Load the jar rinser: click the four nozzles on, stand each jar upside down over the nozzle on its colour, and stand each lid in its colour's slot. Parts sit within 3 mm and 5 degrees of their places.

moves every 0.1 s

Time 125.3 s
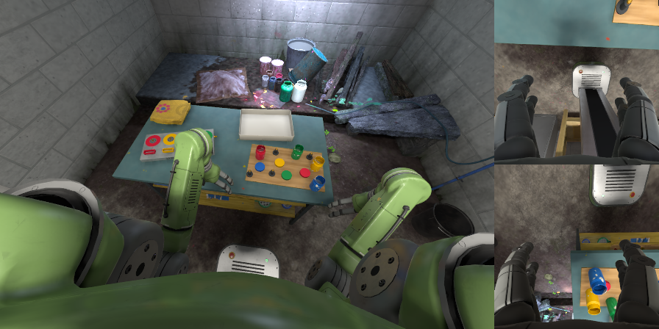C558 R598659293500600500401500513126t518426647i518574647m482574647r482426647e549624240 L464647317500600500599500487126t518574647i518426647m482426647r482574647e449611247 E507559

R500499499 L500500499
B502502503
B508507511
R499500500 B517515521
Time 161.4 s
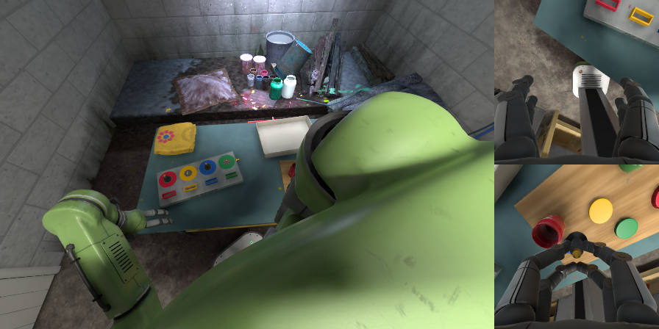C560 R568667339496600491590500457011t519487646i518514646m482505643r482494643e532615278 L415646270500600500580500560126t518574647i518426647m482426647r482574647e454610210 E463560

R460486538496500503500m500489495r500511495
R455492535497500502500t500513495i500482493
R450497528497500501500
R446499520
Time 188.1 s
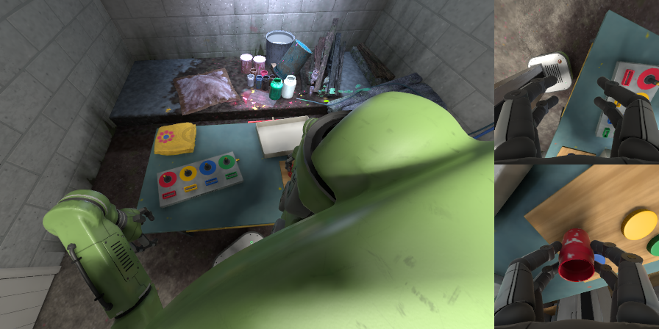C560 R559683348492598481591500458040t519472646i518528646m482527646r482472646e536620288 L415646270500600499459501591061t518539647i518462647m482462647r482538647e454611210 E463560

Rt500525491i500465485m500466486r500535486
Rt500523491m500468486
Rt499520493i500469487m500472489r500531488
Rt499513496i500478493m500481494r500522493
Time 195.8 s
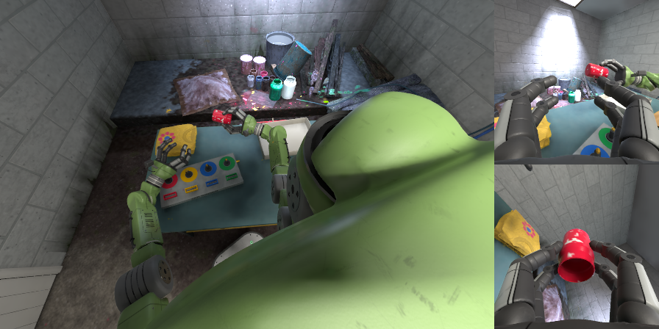C560 R472642391405489529520407532037t519474646i518526646m482525645r482474646e531628298 L427643353545485588589496454061t518539647i518462647m482462647r482538647e437623237 E463560

R488510446507481496500i502469488m502473490r502530488 L518510489502515507500
R491510447506481496500i502470488m502473490r502530488 L515509488502515507500
R494510450506482496500i502470488m502473490r502530488 L513508486502515507500
R496510454505483496500i502469488m502473490r502530488 L511506484502515507500
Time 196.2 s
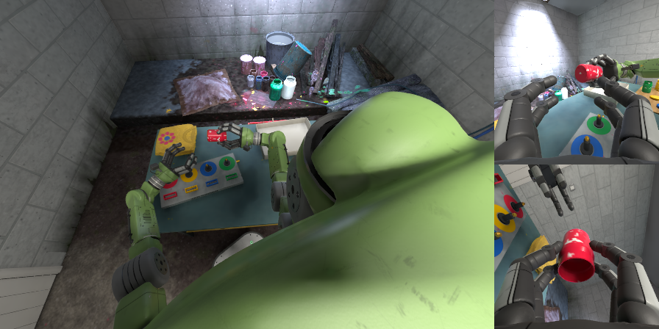C560 R468648369400494503506404528037t519474646i518526646m482525645r482474646e530629293 L434648348564488576577506436061t518539647i518462647m482462647r482538647e433623241 E463560

R497510458505485496500i502469488m502473490r502530488 L510506483502515507500
R499510461505486497500i502469488m502473490r502530488 L510506483502515507500
R501508464505487497500i502470488m502473490r502530488 L509507484502515507500e490500512
R501506471504489498500i502470488m502473490r502530488 L508506486502514506500e491503511
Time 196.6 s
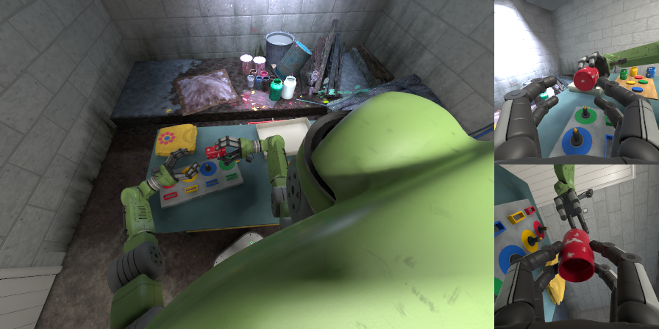C560 R467652352401500484496403522037t519474646i518526646m482525645r482474646e530630289 L439650341579493561561515422061t518539647i518462647m482462647r482538647e429622245 E463560

R501503483i502469488m502473490r502530488 L505504492
Ri502469488m502473490r502530488 L502500497
Rt499515495i502475491m502479493r502524491
R500499499t499513496i502479493m502483495r502521493
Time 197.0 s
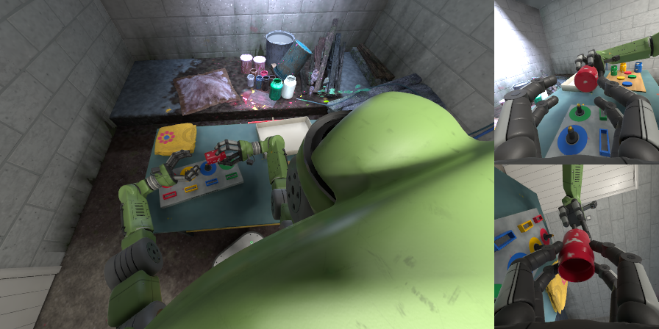C560 R468652348402501479494402520037t519473646i518527646m482525646r482473646e530629287 L440650339583495555555517418061t518539647i518462647m482462647r482538647e428621247 E463560

Ri502478493m502482495r502521493
Ri502478492m502482494r502522493 L500499499500501501500
R499501493501498499500i502478492m502481494r502522493 L507502495501505502500
R498503485501495498500i502478492m502481494r502521493 L516506489502510505500
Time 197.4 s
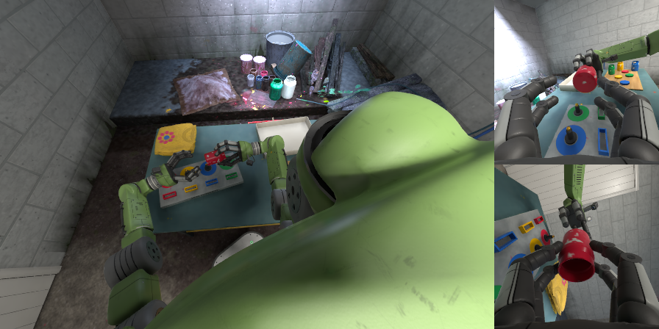C560 R467652346403502477493402519037t519473646i518527646m482526646r482473646e530629287 L442651338586496551551519416061t518539647i518462647m482462647r482538647e428621247 E463560

R499503485501495499500i502478492m502481494r502521493 L525507490501510505500
R500501492i502478492m502481494r502521493 L529504497501508504500
Ri502478492m502481494r502521493 L529502503
Ri502478492m502481494r502521493 L524500507501502501500
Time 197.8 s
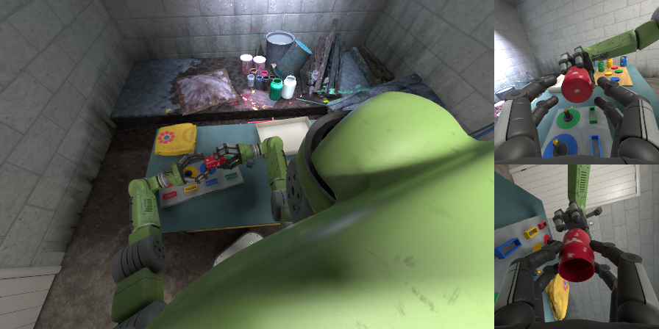C560 R467653344404503473492402518037t519473646i518527646m482526646r482473646e530629286 L453653337590500543542522412061t518539647i518462647m482462647r482538647e431622249 E463560

R500499499i502478492m502481494r502521493 L516500505
Ri502478492m502481494r502521493
Ri502478492m502481494r502521493
Ri502478492m502481494r502521493 L499499499
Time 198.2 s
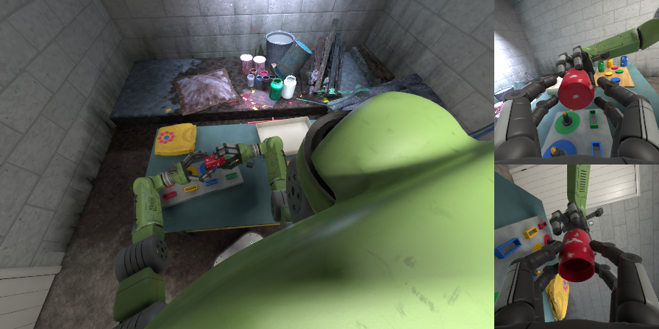C560 R467653343404503473492402519037t519473646i518527646m482526646r482473646e530629286 L456653338591500542541523412061t518539647i518462647m482462647r482538647e433622249 E463560

Ri502478492m502481494r502521493
Ri502478492m502481494r502521493 Lt500499500i500501500m500501500r500499500
Ri502478492m502481494r502521493 L501499499t500493500i500507500m500507500r500493500
Ri502478492m502481494r502521493 Lt500488500i500512500m500512500r500488500
Ri502478492m502481494r502521493 L501499499t500488500i500512500m500512500r500488500
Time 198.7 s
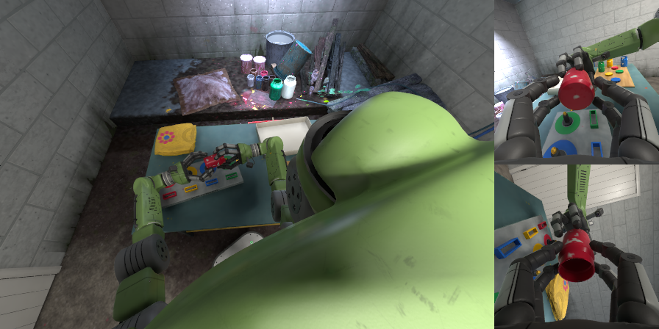C560 R467653343404503473492402519037t519473646i518527646m482526646r482473646e530629286 L456653338591500542541523412048t518532647i518468647m482468647r482532647e433622249 E463560

Ri502478492m502481494r502521493 Lt500495499i500507499m500507499r500493499
Ri502478492m502481494r502521493 Lt500487496i500518494m500519494r500482494
Ri502478492m502481494r502522493 Lt500481493i500527489m500528489r500473489
Rt499512497i502480494m502483495r502520494 Li500526490r500473490
R501499499t500505499i501491498m501492498r501509498 Li500525491m500526491r500475491
R502499500t500499500i500500501m500500501r500500501
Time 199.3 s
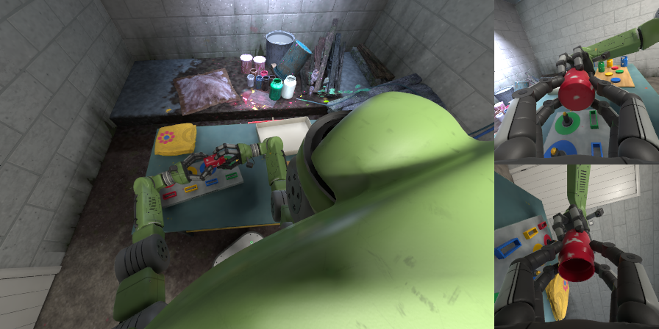C560 R467653343404503473492402519038t519473646i518527646m482526646r482473646e530629286 L456653339591500542541523412034t519525646i518475646m482475646r482525646e433622249 E463560

Ri500501500m500501500r500499500 Lm500525491
Rt500499500i500501500m500501500r500499500
Rt500498499i500502499m500502499r500499499
Rt500496499i500503499m500503499r500497499
Rt499492500i500508500m500509500r500492500
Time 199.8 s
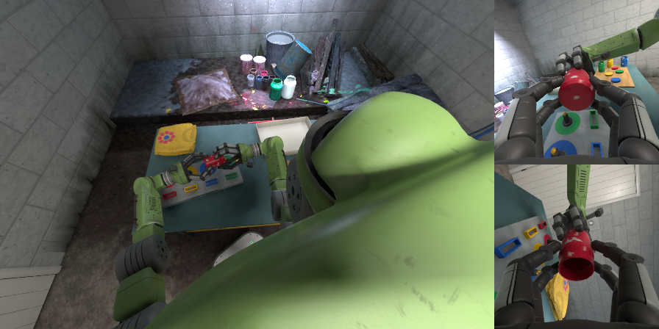C560 R467653344404503473492402519045t519469645i518530646m482529646r482470646e530629286 L456653339591500542541523412034t519525646i518475646m482475646r482525646e433622249 E463560

Rt499494501i500506500r500493500
hold
Ri500502500r500499500
hold
R501499498
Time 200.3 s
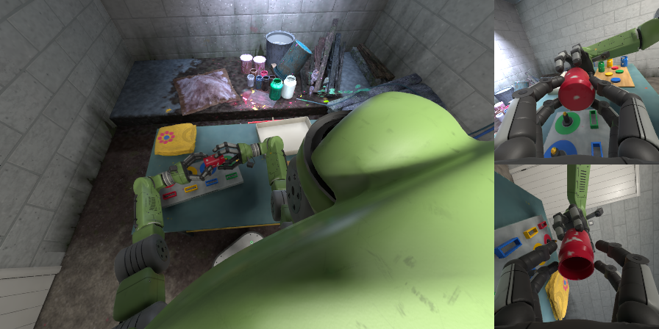C560 R467653344404503473492402519057t518463646i518537646m482537646r482463646e530629286 L456653339591500542541523412034t519525646i518475646m482475646r482525646e433622249 E463560

hold
hold
R517499507i500499500m500499500 L492495495499500503500
R531499514 L485492492497500506500
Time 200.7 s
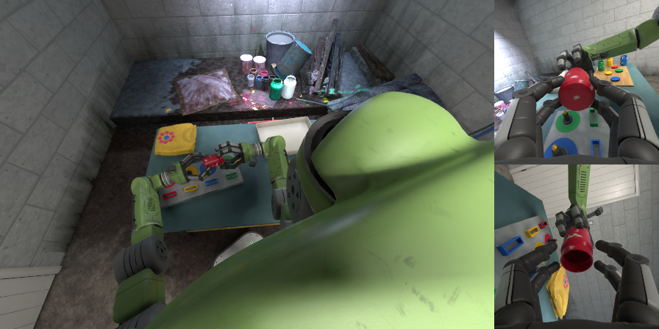C560 R472653346404503474492402519057t518463646i518536646m482536646r482464646e530629287 L454652338590503542541523412034t519525646i518475646m482475646r482525646e433622249 E463560

R526499511 L482495493495501511500
R513502503501499498500 L484502496494501516500
R518510499504498493500 L484505499493501518500
R532518499508496488500 L483506500493501518500
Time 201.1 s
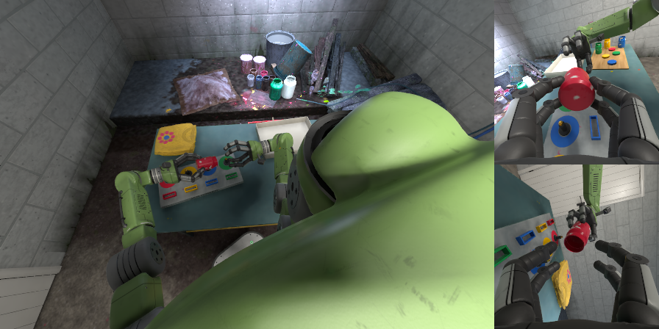C560 R481656348404510472486402515057t518463646i518536646m482536646r482464646e532628291 L447654337588526540535523409034t519525646i518475646m482475646r482525646e431619247 E463560

R542521497510495485500 L482506500493502518500
R545520496510494483500 L482506500493502519500
R547517494510494482500 L481505501492501519500
R548514494510494483500 L480504501492501519500
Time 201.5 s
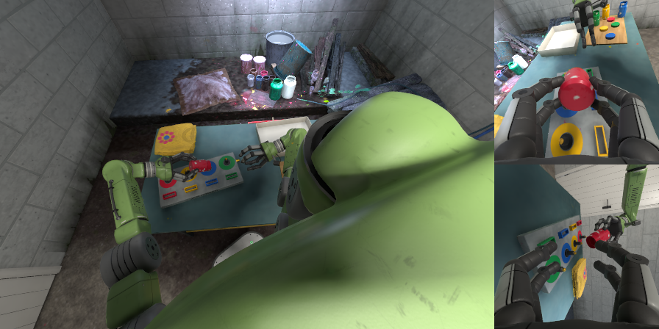C560 R499664346412535469463407499057t518463646i518536646m482536646r482464646e535624293 L439657337578552534527521406034t519525646i518475646m482475646r482525646e430615249 E463560

R549512494510494483500 L478503500493501519500
R550511494510494483500 L477503500493501519500
R552510496510494482500 L476503500493501518500
R553509498510494482500 L476502501493501518500
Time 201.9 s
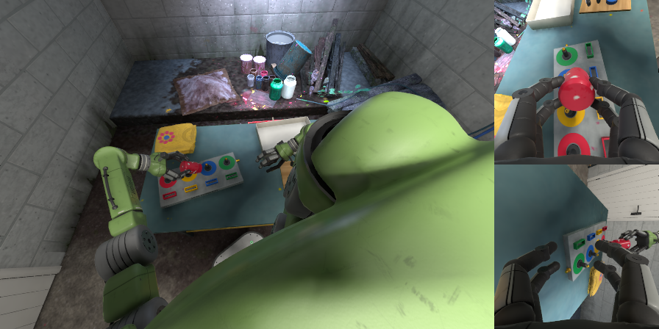C560 R520670345425559469443419484057t518463646i518536646m482536646r482464646e539613295 L429659337562573527520517404034t519525646i518475646m482475646r482525646e428611253 E463560

R555507500510494482500 L475502500493501519500
R556505501510494483500 L475500500493502519500
R556502502510494483500 L473498500493501519500
R556501503509494484500e509498503 L473498500492501519500
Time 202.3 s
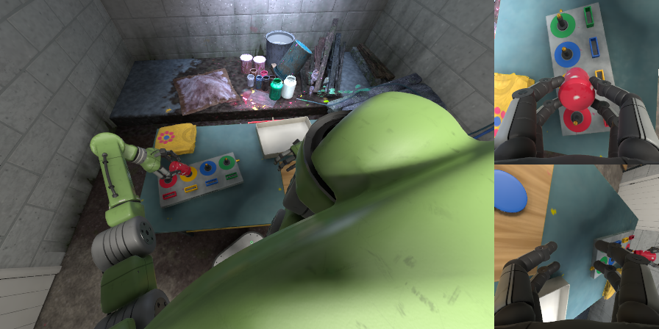C560 R544672346443578474429437469057t518463646i518536646m482536646r482464646e542611295 L417660338541590517515512402034t519525646i518475646m482475646r482525646e428607258 E463560

R556499505509494484500e510497505 L472498500493501519500
R556497506509495484500 L471498499493501519500
R555495507509495484500e510499504 L470498499493501519500
R555493508509495485500 L470498500493501518500
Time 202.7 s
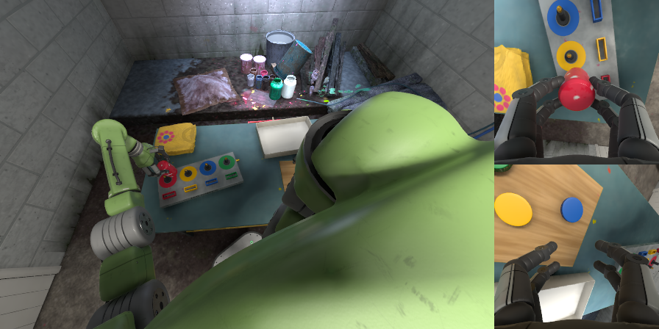C560 R567671349462590480420457457057t518463646i518536646m482536646r482464646e547610297 L404659338516598507511505401034t519525646i518475646m482475646r482525646e427604263 E463560

R555492509509495485500e511496506 L474503499493501517500m501525491r501475491
R555491509509495485500 L479508498494501514500i501524491m501525491r501475491
R555490510509495485500 L488507498497501509500
R554490510508496485500
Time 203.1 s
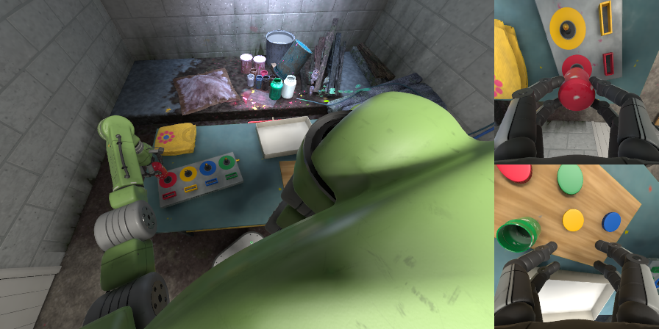C560 R590668354481598490417479448057t518463646i518536646m482536646r482464646e552610300 L397661338500600500509500400034t519525646i518475646m482475646r482525646e428604267 E463560

R551492509508496486500
R547496508507496488500
R537504508506497489500
R527510507506498491500 Li501524492m501525491r501475491
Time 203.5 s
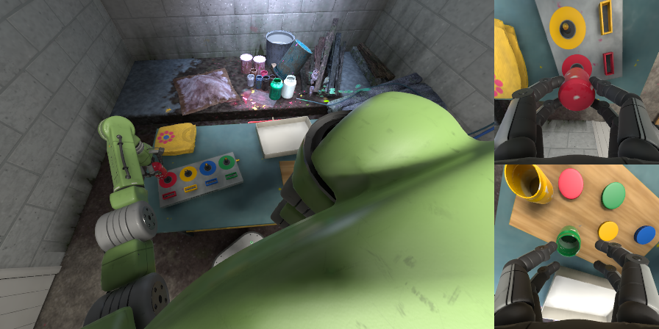C560 R606668357495600497417494444057t518463646i518536646m482536646r482464646e557614303 L397661338500600500509500400034t519525646i518475646m482475646r482525646e428604267 E463560

R514509504504498494500
R505503501
hold
hold
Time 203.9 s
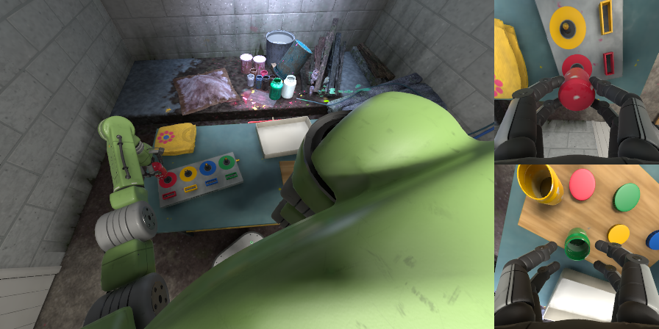C560 R610670358500600500418500442057t518463646i518536646m482536646r482464646e558616302 L397662338500600500509500400034t519525646i518475646m482475646r482525646e428604267 E463560

hold
R500509499 L501512498i501524491m501525491r501475491
R499519500 L501524498i501524491m501525491r501476491
R499524499 L501529498i501524492m501525492r501476492
